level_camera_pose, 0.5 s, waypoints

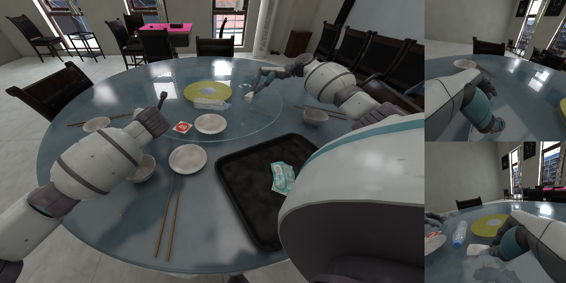R 237 375 773, -60 73 -34, -67 -22 71, 0, tips 21 48 154, 30 63 155, 7 61 154. L -262 418 556, 14 70 70, 97 4 -24, 62, tips 21 -17 154, 30 -99 155, 6 -99 154. Camera 481, 0 71 70, 100 0 0
R559594443440573466433478571000t500500500i500500500m500500500 L435605389514570570597504476062t500500500i500500500m500500500

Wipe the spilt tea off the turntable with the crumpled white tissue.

R559595440440573466433478571000t504535485i499476489m500491495 L435606389516571569597502476063m498499501
